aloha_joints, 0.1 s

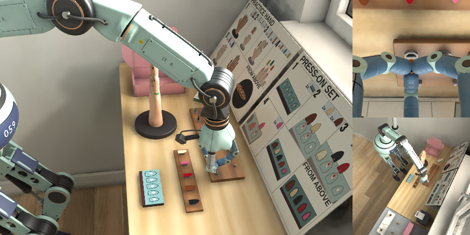R joints 9 60 53 4 53 -85, 651 -97 41, 8 2 -100, 28 96 4, 2, tips 0 -9 133, 8 5 133, -8 5 133. Torso joints 228. Camera 586 -786 747, -5 78 -62, 100 8 2
[0.152, 1.042, 0.932, 0.073, 0.928, -1.480, 0.02, 0.000, -0.009, 0.133, 0.008, 0.005, 0.133, -0.008, 0.005, 0.133, 0.228]

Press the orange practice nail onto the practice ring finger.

[0.153, 1.002, 0.943, 0.072, 0.958, -1.479, 0.00, 0.000, -0.008, 0.132, 0.006, 0.004, 0.131, -0.007, 0.004, 0.131, 0.228]
